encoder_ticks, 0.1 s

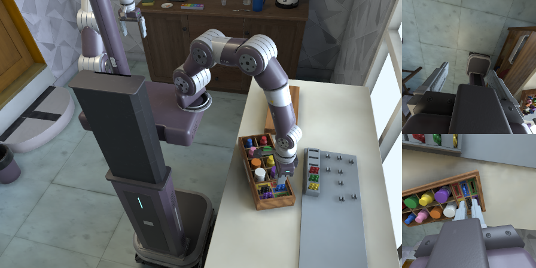R joints 113 32 35 91 1 21 -41, -83 -535 134, 1 0 -100, -95 -31 -1, 16. L joints 7 34 -6 97 0 55 -7, 491 244 338, 0 0 -100, 0 -100 0, 94. Torso joints 810. Base. Camera -760 -489 1045, 66 23 -72, 26 -96 -7
3329,2415,2447,3087,2059,2293,1579,16,2132,2433,1984,3151,2048,2673,1964,94,810,0,0,2048

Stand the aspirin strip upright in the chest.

3253,2442,2416,3043,2058,2340,1708,16,2132,2433,1983,3151,2048,2673,1964,94,810,0,0,2048
